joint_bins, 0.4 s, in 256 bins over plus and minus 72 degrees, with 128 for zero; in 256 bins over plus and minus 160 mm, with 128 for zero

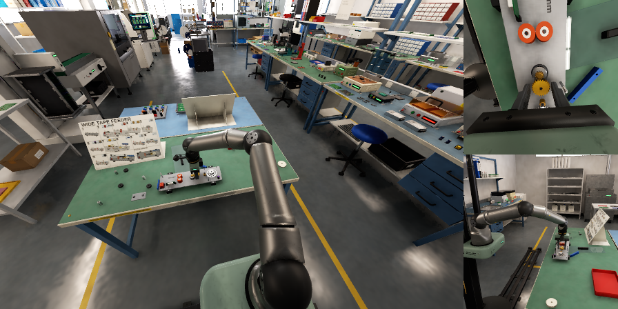R joints 13 70 57 80 -61 63 -35, 619 209 849, 0 2 -100, 100 0 0, 43. Torso joints 550. Base. Camera 13 132 1566, 70 -16 -70, -22 -98 0

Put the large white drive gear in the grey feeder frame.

131 124 130 130 131 130 127 99 128 128 128 128
